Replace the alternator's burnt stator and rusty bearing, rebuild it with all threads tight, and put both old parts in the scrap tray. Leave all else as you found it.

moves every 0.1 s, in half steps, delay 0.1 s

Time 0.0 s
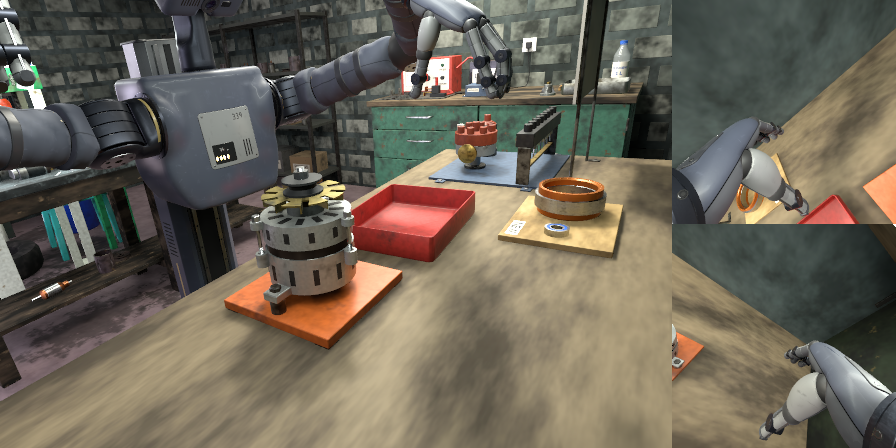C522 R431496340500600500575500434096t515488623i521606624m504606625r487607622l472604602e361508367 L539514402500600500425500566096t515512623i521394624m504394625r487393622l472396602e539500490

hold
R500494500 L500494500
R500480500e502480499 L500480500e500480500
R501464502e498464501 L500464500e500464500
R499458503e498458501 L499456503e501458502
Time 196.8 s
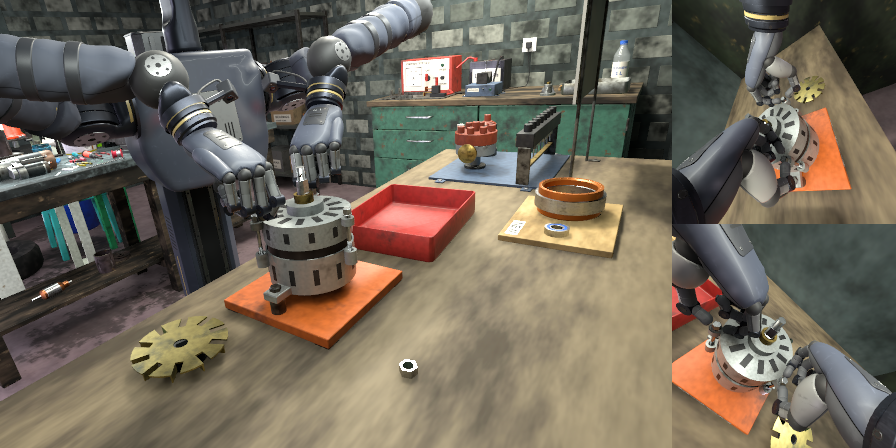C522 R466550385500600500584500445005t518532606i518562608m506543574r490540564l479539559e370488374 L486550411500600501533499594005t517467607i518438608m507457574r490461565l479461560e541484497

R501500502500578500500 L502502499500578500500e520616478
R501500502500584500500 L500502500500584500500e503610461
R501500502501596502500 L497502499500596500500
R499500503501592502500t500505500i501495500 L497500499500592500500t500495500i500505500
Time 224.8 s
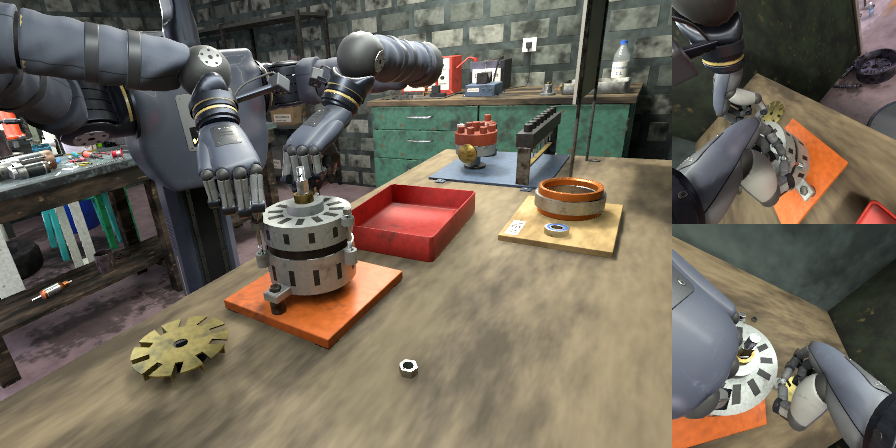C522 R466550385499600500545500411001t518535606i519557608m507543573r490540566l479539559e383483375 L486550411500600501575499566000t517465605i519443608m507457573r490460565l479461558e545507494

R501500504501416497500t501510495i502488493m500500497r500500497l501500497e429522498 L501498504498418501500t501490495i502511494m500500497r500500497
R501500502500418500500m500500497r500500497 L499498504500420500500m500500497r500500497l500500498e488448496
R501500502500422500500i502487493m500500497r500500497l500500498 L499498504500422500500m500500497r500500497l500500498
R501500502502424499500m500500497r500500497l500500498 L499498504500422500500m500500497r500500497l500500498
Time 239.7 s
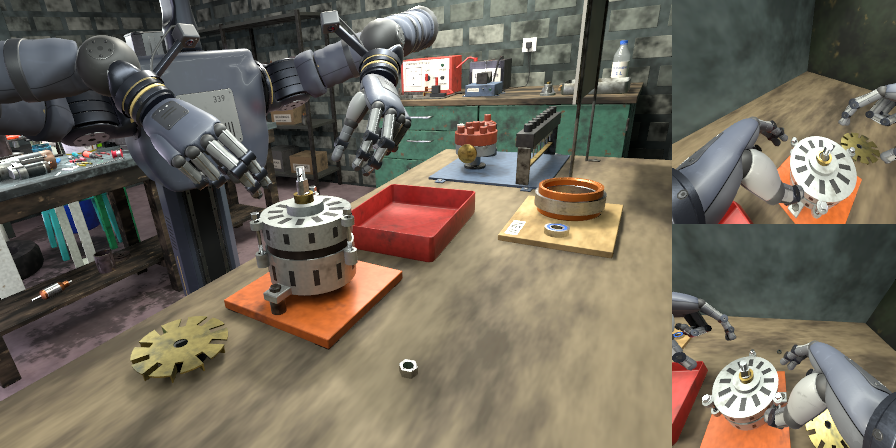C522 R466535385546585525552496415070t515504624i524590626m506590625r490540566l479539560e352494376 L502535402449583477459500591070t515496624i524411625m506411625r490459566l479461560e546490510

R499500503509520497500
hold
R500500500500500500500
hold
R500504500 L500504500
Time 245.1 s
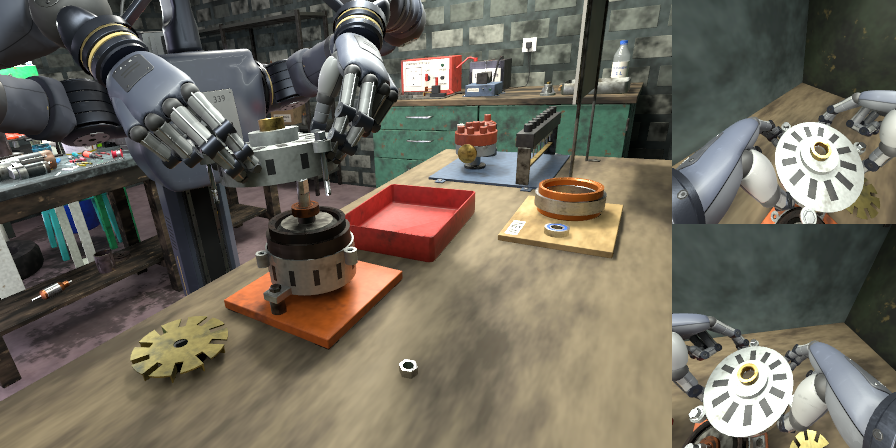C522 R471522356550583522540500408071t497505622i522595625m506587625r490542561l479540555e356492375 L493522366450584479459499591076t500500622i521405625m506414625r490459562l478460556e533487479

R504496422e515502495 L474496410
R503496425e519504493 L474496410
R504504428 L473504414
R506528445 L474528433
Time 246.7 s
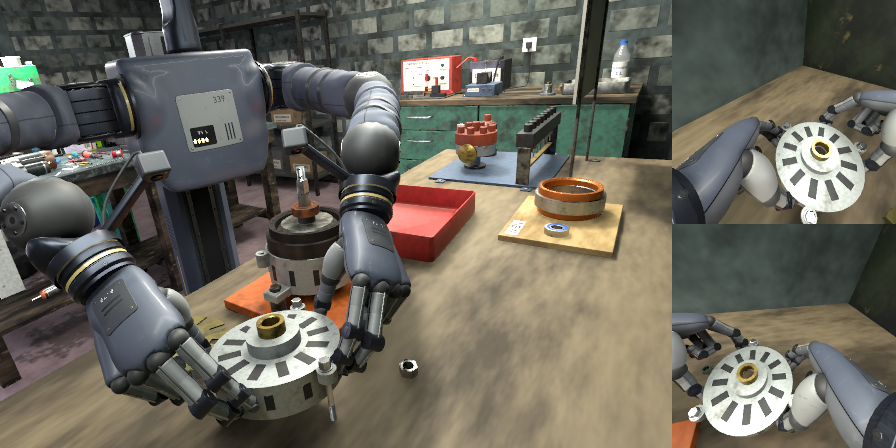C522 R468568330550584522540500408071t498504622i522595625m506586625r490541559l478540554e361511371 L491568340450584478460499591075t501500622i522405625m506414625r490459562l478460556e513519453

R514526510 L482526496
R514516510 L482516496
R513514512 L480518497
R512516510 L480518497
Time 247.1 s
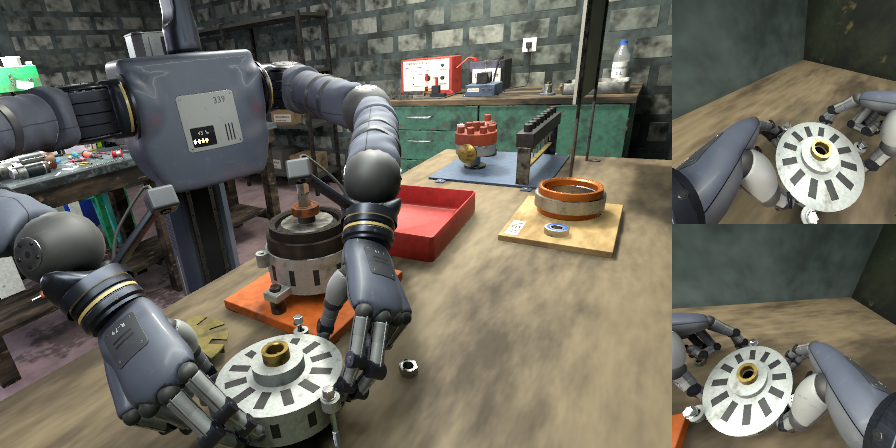C522 R468576330550584522540500408071t498504622i523595625m506586625r490541559l479540554e362514371 L491575340450584478459499591075t501500622i522405625m506414625r490459562l479460556e512525453

R512514509 L483516495
R504506505 L492508501
R494502502 L502502506
R488500496t515510502i501492500m500498499 L511500507t511490502i501508501
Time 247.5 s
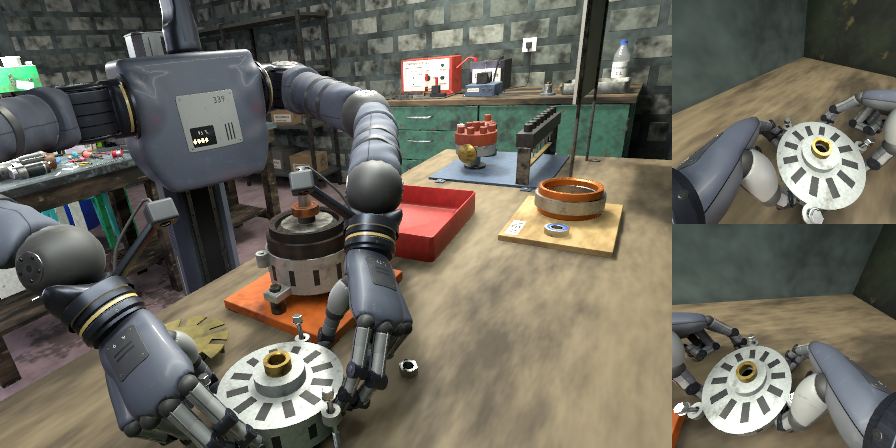C522 R467579330550583523541500409070t502505623i523595625m506586625r490541559l479540554e362515371 L491578341449583478460499592073t504498623i523406625m506415625r490459562l479460556e511527453

R485496493t511511501i501491500m500498499r500501499l500500499 L515496507t507492501
R480492490t508509501m500498500r500501498l500501498 L519494510
R478494491t505506500 L520496510t501496500i500503500
R485498493t502498500i500501500m500502500r500499501l500500501 L515500505t498502500i500498500
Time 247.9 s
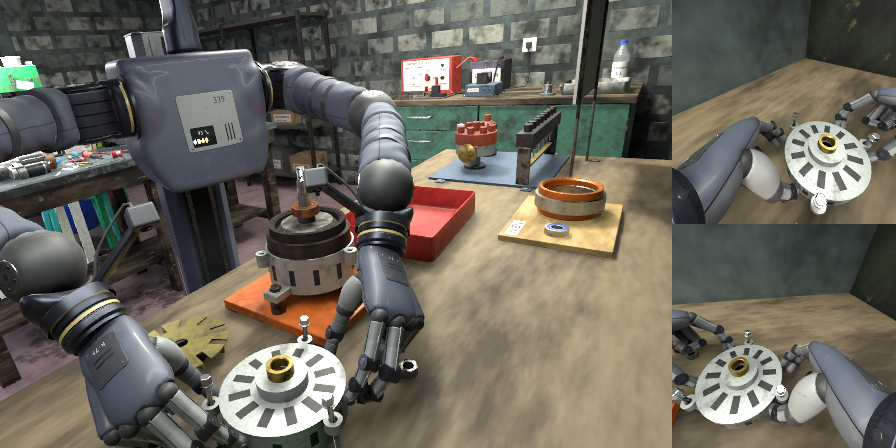C522 R463578328551583523541500409056t514514624i524586625m506583625r490542558l478541552e359516371 L495578342449583477460500592062t512491625i523412626m506415625r490459562l478460556e514528455

Rt500490500i500506500m500507500r500500503 Lt499510500i500492500m500492500r500500501l500500501
Rt500486500i500508500m500510500r500500505l500499504 Lt502509500i500494500m500491500r500500502l500500502
Rt500489500i500506500m500508500r500499503 Lt504506500
Rr500500502 Lr500500502l500500502
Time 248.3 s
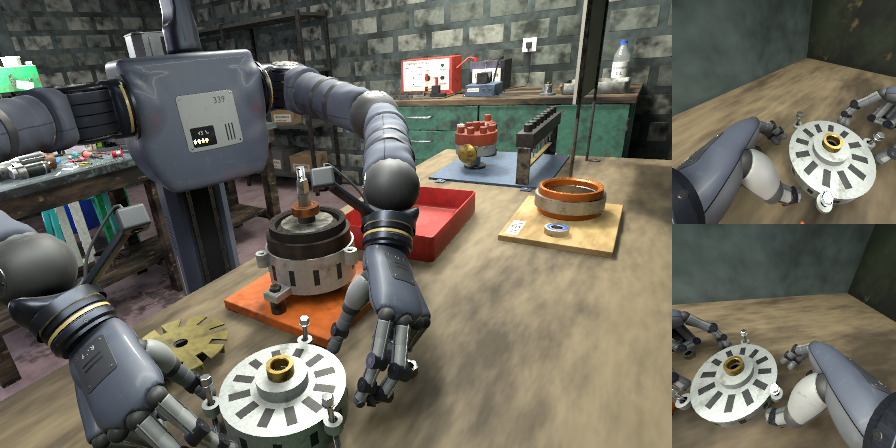C522 R462578327551583523540500409073t515504624i524592625m506591625r490542562l478540555e358516372 L496578343449583477460500592077t512499625i523406626m506407625r490459564l478460558e515528456

Rt500497500m500502500r500500502l500500502
Rr500500502 Lt501501500r500501501
Rr500500502
Rl501500501
Rr500499501
hold
Rr500499501l500499501
R500494500 L501496502
R500474500e496484499 L501474502
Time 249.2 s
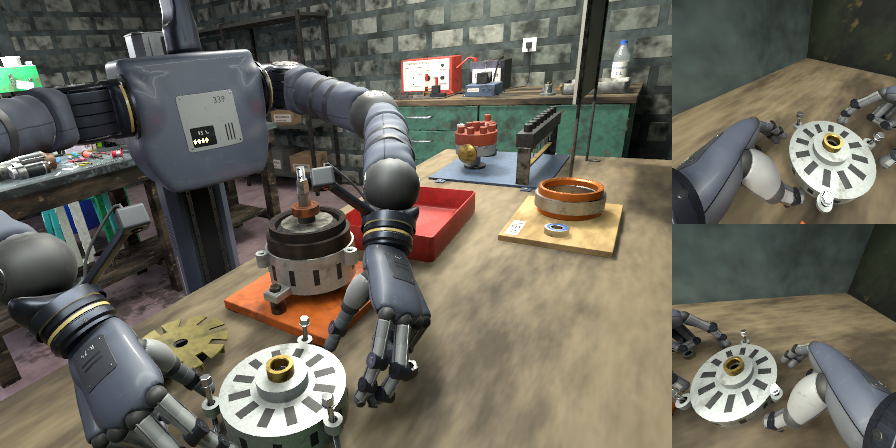C522 R462578327551583523540500409080t515499624i524594625m506594625r490540566l478540559e358516372 L496578343449583477460500591080t515501625i523406626m506406625r491460566l478460559e515528456

R501450502l501500501e494476502 L500450500
R501432502e491474503 L500432500
R501428502e492476503 L499428503
R500436500e494480502 L500436500
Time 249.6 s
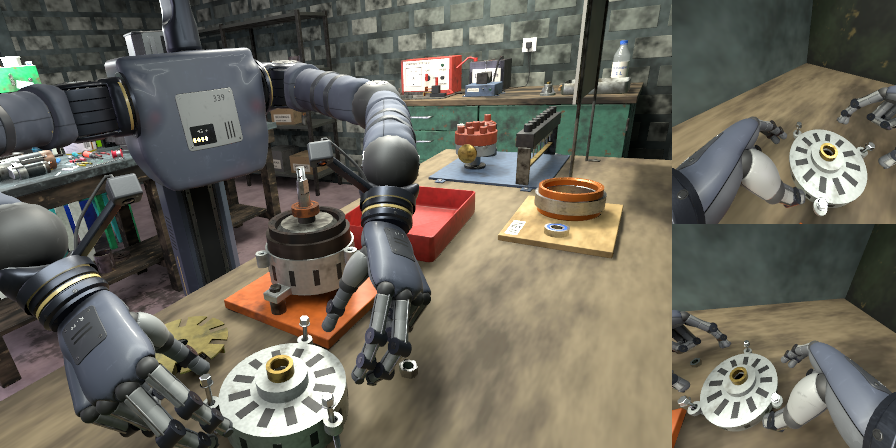C522 R462569327551583523540500408080t515499624i524594625m506594625r490540566l479539560e356511372 L496569343449583477460500591080t515501625i523406626m506406625r491460566l478460559e517523456

R500450500e496486501 L500450500
R500472500e498492501 L500472500
Re502498499
hold
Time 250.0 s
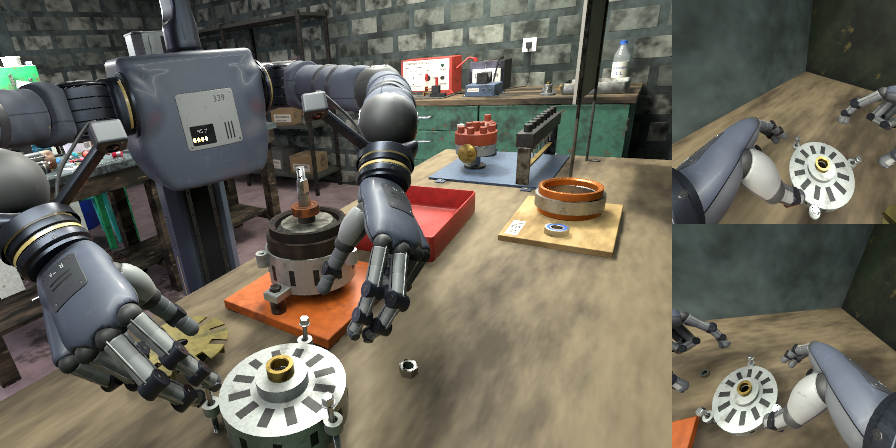C522 R462558327551583523540500409080t515499624i524594625m506594625r490540566l479539560e355508373 L496558343449583477460500591080t515501625i523406626m506406625r491460566l478460559e518517456

hold
hold
Rt501499500i499502500m500494499
Rt500496500i496506500m499474492
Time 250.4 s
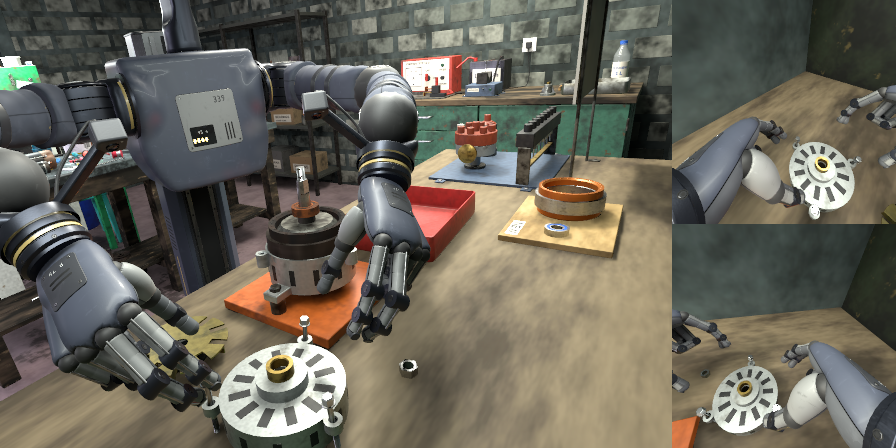C522 R462558327551583523540500409080t515499624i524594625m506594625r490540566l479539560e355508373 L496558343449583477460500591080t515501625i523406626m506406625r491460566l478460559e518517456

Rt500492499i493509499m499459474
Rt500491499i493508499m500462459
Rt500493499i497505499m500477463
Ri497502499m500493480
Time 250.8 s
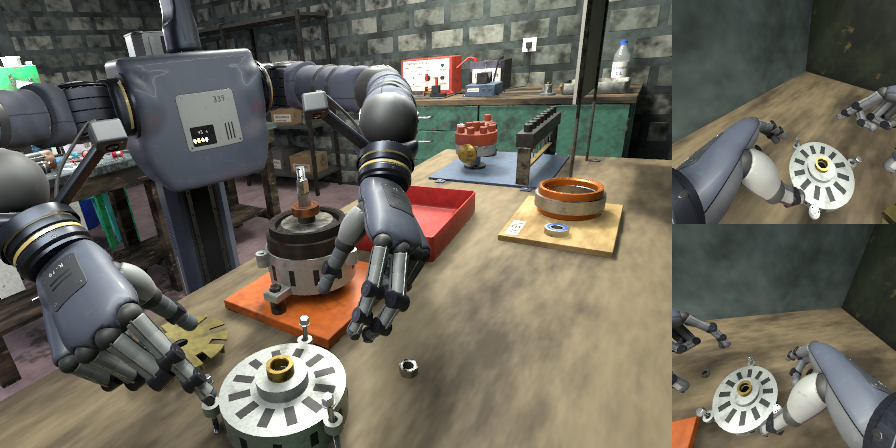C522 R462558327551583523540500409072t515489623i517605624m505548590r490540566l479539560e355508373 L496558343449583477460500591080t515501625i523406626m506406625r491460566l478460559e518517456

Ri499501500m501498491
Rm501499495
R501498502t500504501i500496501 L499496503t500497500i500503500m500505501
R502496512499498498500t500509501i500495501 L495480521502502493500t500489500i500511500m500512501
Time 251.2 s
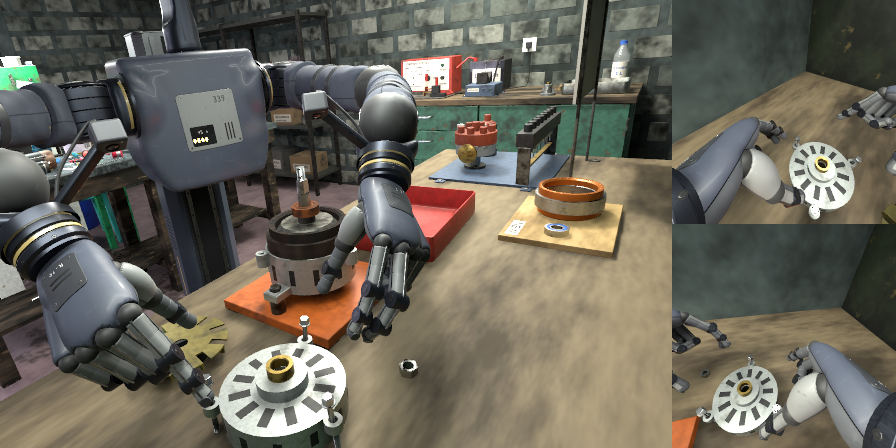C522 R462558327551583523540500409071t515488623i515604624m506544575r490540566l479539560e355508373 L496558343449583477460500591080t515501625i523406626m506406625r491460566l478460559e518517456

R502492523501496497500t500509501i500495501 L489462540503506486500i500511500m500512500
R502490523t500506500 L487454547505508483500t500490500i500509500m500505500e529444528
R502492518501498497500t500506500 L488456545505508483500t500497500m500503500
R501496515t500506500 L487460541505508485500t500497500m500502500
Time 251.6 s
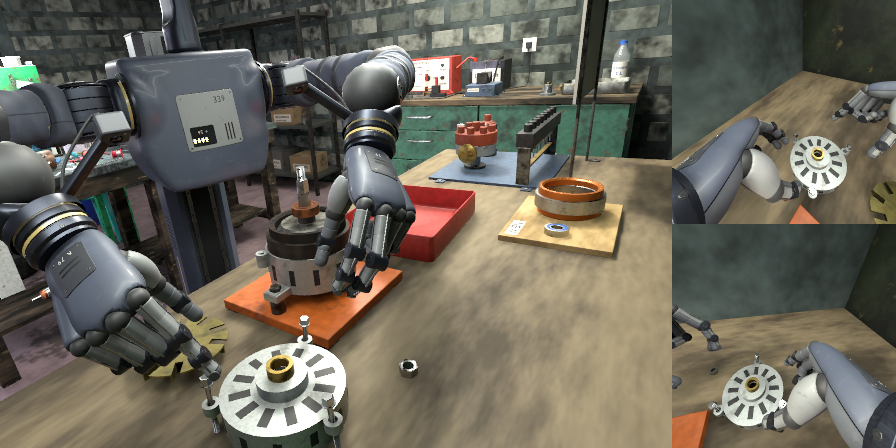C522 R462557331552582524542500409056t515498624i515594627m507543574r490540566l479539560e353508373 L494550351457588481463502593056t515489625i523418626m506417626r491460566l478460559e523509461

R502498512502498499500t500506500 L489462540505506485500t500496499i500502499m500504499
R502496512t500506500 L487460541505506485500t501480497i500510498m500511497r500500498l501500498
R501494515499498498500t500506500i500508498 L488458543505508485500t501500500i501500500m501500500r500500501l501501500
R501494515501498497500t500505500 L488458543505508485500t500505501i500497501m500496501
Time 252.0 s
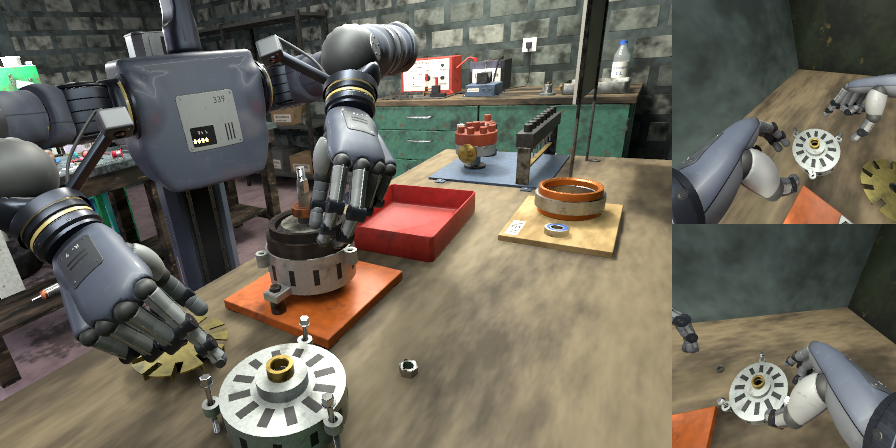C522 R463556334552581526543501410048t515506624i515594627m507543574r490540566l479539560e353508374 L492542360466593486468502595037t515477623i523425624m506425624r491460565l479460558e527499466

R501496515501498497500t500505500 L488458543505508485500i500495501
R503496514t500505500 L486462543505508485500l500500501
R503496514502498499500t500504500 L487464545505508483500e502454523
R503494514t500503500 L487466545505508483500
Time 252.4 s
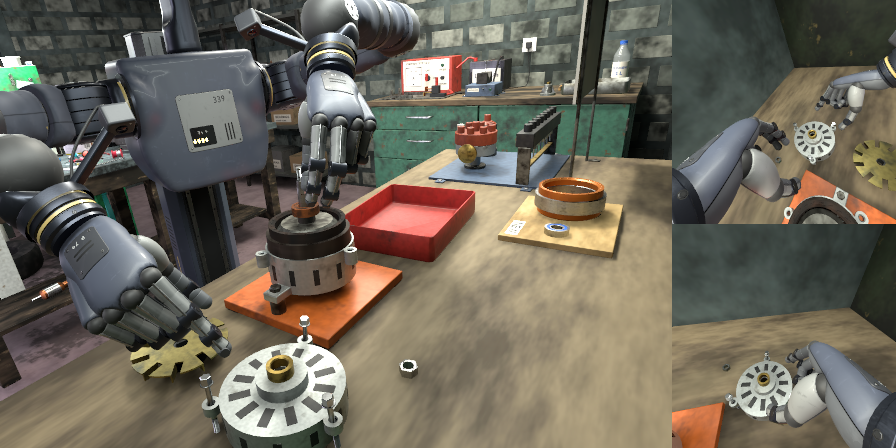C522 R463555337553580527544500410045t515512624i515600626m507543574r490540566l479539560e351508374 L490534370477597491474502597051t515486625i524420626m506419625r491460566l479461560e529491471

R501494515501498497500t500503500 L486468550505508485500
R503492520501496497500t500503500 L480476569508510480500
R503492525501496497500 L476482585508510476500
R503490526501496497500t500502500 L479490578507510478500
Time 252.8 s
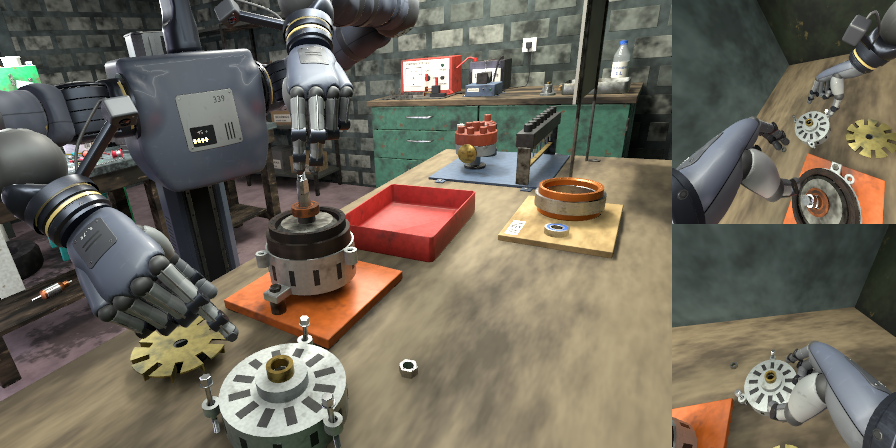C522 R464554341554579529547501411042t515515624i515600626m507543574r490540566l479539560e350508374 L486528383491599497481501598052t515486625i524420626m506419625r491460566l479461560e529482477

R504490528503496497500 L484496557505508485500e501472525
R503492526503496497500t500502500 L491500529504504492500
R503492526501496497500t500503500i499495501l500500499e491494503
R503492526501496497500t501520496i500477503m500500498r500500498l500500498e492494503
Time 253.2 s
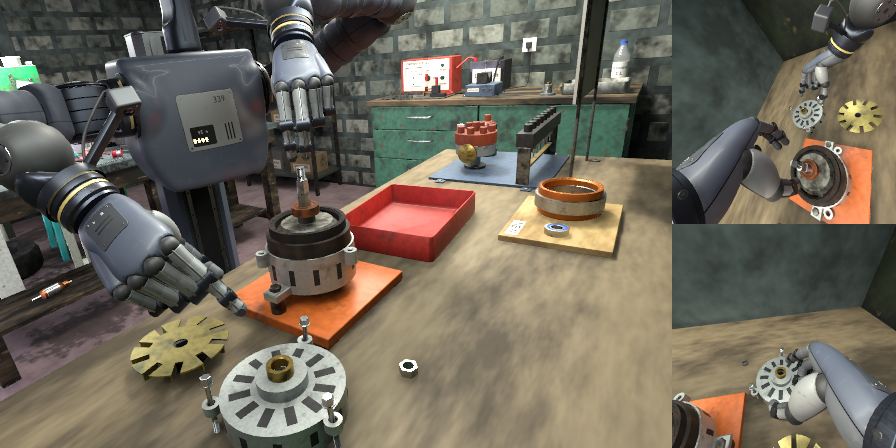C522 R464552347555578532549501413040t515517624i515600626m507543574r490540566l479539560e349508375 L484527394500600500485500599052t515486625i524420626m506419625r491460566l479461560e530476482

R504492528501496497500t500501500i500499499m499500500r500500499l500499500e494498502
R504492528503496497500t500499501m500500501r500500501l500500501e497496503
R505490526502496495500t500496502r500500501e497494503
R503490526e492502503
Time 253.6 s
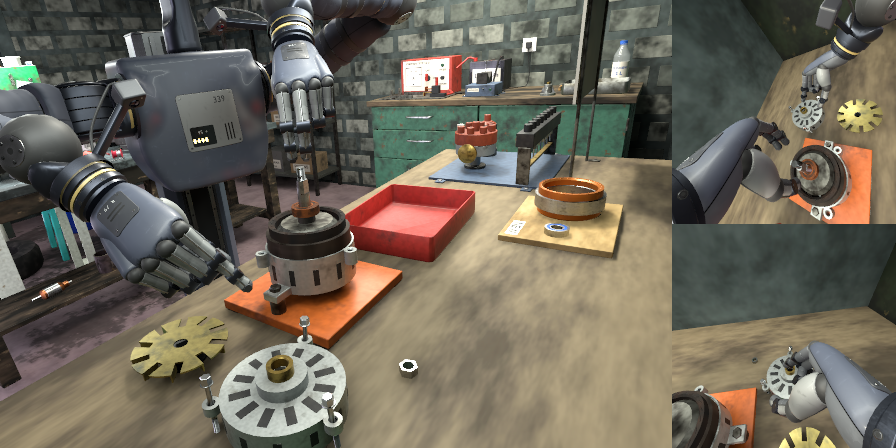C522 R465550353555576534551501414030t515522624i515591628m506543574r490540566l479539560e348507376 L484527393500600500485500599052t515486625i524420626m506419625r491460566l479461560e530476482

R503490526501498497500t500503500i500505498e496500501
R504492528503496497500t500504500i500506498
R504490528503496497500i500509498
R503490526501496497500t500503500
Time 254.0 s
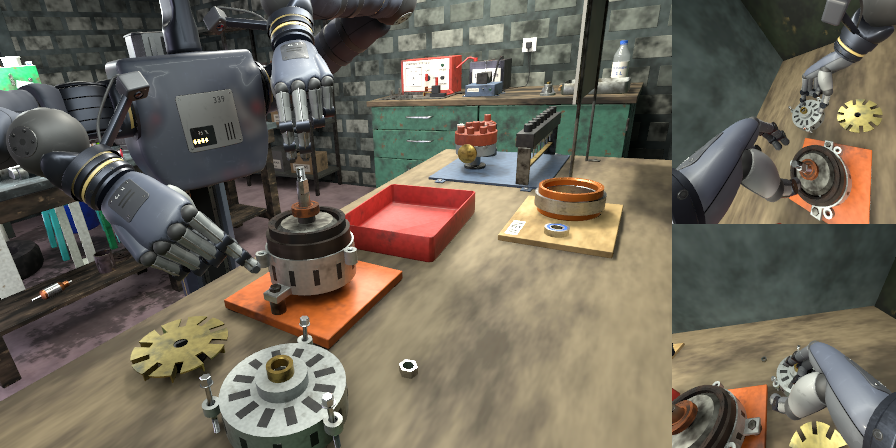C522 R466547359557574536553501415028t515526625i515594627m507543574r490540566l479539560e347506376 L484527393500600500485500599052t515486625i524420626m506419625r491460566l479461560e530476482

R503492526501496497500t500503500
R504492528503496497500t500503500
R503492526503496497500t500503500
R503490526501496497500t500503500
